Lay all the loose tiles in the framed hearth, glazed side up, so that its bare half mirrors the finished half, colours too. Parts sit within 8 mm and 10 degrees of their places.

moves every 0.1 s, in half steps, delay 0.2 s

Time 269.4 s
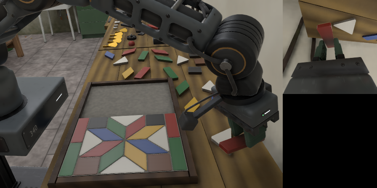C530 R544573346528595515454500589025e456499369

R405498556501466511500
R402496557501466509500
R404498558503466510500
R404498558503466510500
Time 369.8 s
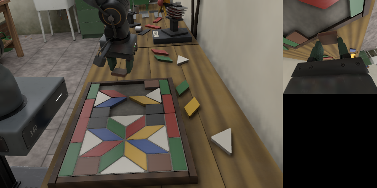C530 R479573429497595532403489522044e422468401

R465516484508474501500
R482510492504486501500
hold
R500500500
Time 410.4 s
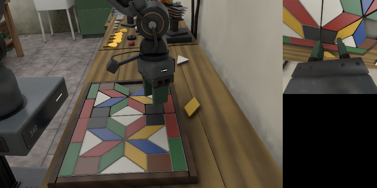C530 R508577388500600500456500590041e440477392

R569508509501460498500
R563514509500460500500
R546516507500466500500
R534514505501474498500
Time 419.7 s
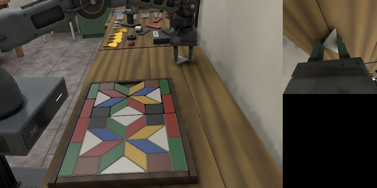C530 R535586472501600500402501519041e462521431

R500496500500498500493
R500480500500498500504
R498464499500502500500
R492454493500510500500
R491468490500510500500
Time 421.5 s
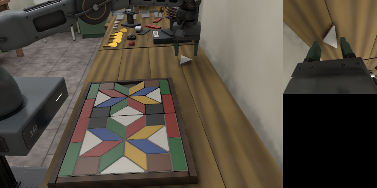C530 R538580471501600500402501519058e463525431

R501528498
R499520497
R500512500
hold
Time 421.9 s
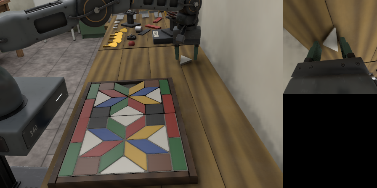C530 R538585471501600500402501518051e463527431

hold
R500500500500500500489
hold
hold
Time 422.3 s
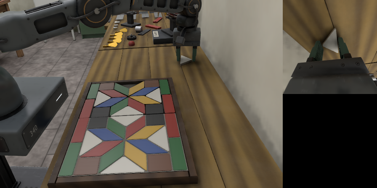C530 R538586471501600500402501518041e463528431

hold
R500496500500500500493
R500480500500500500504
R499460497500502500500
R489448490500512500500
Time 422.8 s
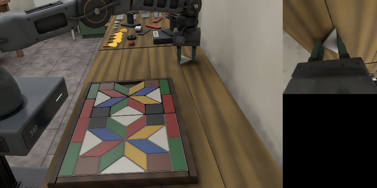C530 R538585471501600500402501518040e463528431

R479448480500522500500
R467466467500532500500
R456486455500538500500
R446498448500540500500
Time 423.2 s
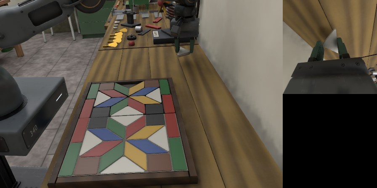C530 R534575468501600500405501532041e460512428

R439498443500540500500
R437500443499540502500
R439500443499540502500
R441500444499540502500
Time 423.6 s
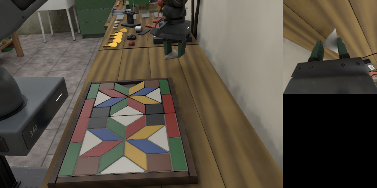C530 R524575458502600501416501555041e453498423

R439498443499542502500
R439498443500542500500
R442498442500540500500
R441500444501540503500
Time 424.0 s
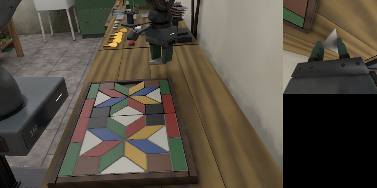C530 R510575444501600500440501580041e442483415

R441500444501540503500
R441498444500540500500
R441500444500540500500
R445508450499540502500
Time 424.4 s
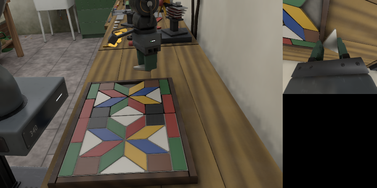C530 R498575432501600501465499594041e434475409

R454516457499540502500
R465520467499534502500
R475516474500526500500
R487510487500514500500
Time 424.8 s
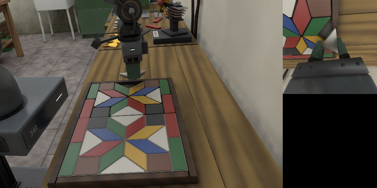C530 R488578423501600501492499600041e428471405

R495502496
hold
hold
R500502500
R500508500
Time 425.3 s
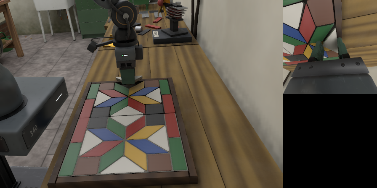C530 R486579421501600501499499600041e427471404

R499510502
R499510502
R500510500
R500510500
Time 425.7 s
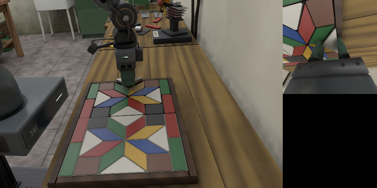C530 R486581421501600501499499600041e428471404

R500510500500502500510
R500506500498500499504
hold
R500500500500500500500
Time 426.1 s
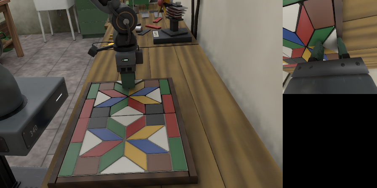C530 R486583421501600501499499600041e430472405

hold
hold
hold
hold
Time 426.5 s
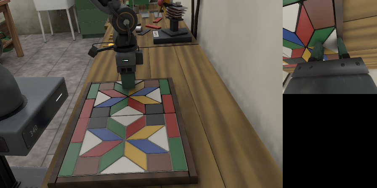C530 R486583421501600500499500600044e430472405

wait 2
R500488500
R498472499500500500540
R491452497500500500540
R480434495500500500540
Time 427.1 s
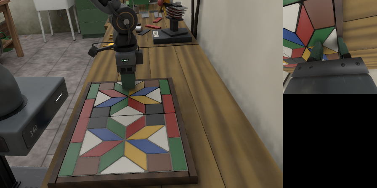C530 R486581421501600500499500600045e428471404

R465418492500500500540
R453412488500500500540
R448416486500500500534
R448426486
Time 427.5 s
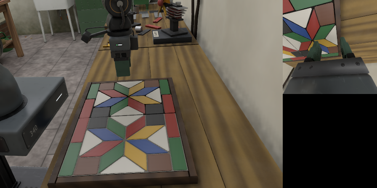C530 R481567420501600500499500600064e413466400

R457444490
R471462492
R487482495
R494494498
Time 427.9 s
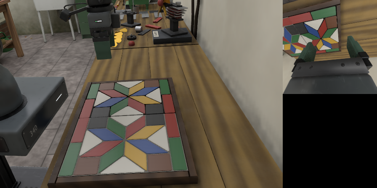C530 R472554417502600501499499600094e400463397

hold
hold
hold
hold
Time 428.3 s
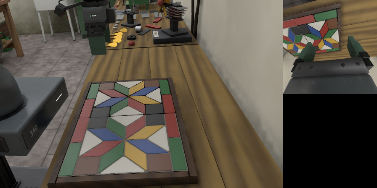C530 R470551417501600500499500600094e397463396

hold
hold
hold
hold
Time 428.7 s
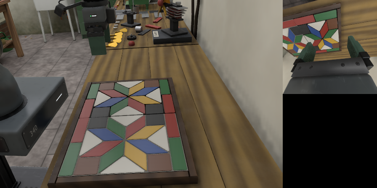C530 R470551417501600500499500600094e397463396

hold
hold
hold
hold
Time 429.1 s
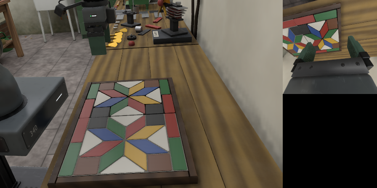C530 R470551417501600500499500600094e397463396

done
